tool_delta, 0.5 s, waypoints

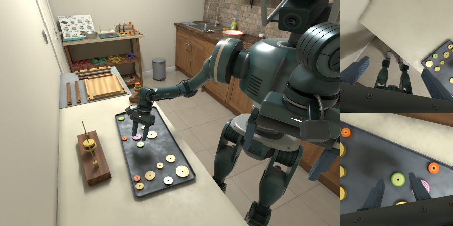R -147 622 694, -21 93 -32, -84 0 54, 51. L 212 286 257, 0 100 0, -80 0 60, 110. Base. Camera 690, 0 57 82, 100 0 0

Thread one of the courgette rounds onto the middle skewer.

R488500528500500500500 L500500500
